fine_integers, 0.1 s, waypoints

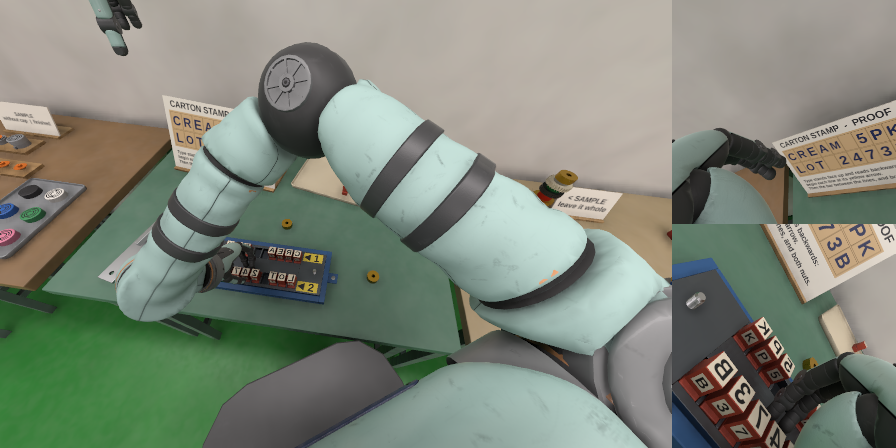R 388 51 44, -10 -19 -98, 85 -53 2, 26, tips 12 20 104, 20 58 105, 6 58 105. L 541 66 414, 0 0 -100, -100 0 0, 81, tips 13 10 103, 20 -89 104, 5 -89 105. Base. Head -23 47. Camera 134 -30 505, 53 -27 -81, -38 -92 5
38823,5113,4378,26287,14605,-2737,2573,1228,1992,10418,2035,5803,10517,574,5847,10503,54109,6601,41409,22215,-22212,26,8060,1272,1036,10330,1993,-8889,10432,536,-8949,10525,0,0,0,-3989,8163

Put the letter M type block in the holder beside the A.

38824,5115,6377,26288,14605,-2738,2602,1245,1912,10424,2032,5760,10521,570,5826,10503,54096,6564,41421,22229,-22210,-6,8060,1272,1030,10332,2000,-8895,10430,541,-8950,10525,20,37,2,-3989,8163
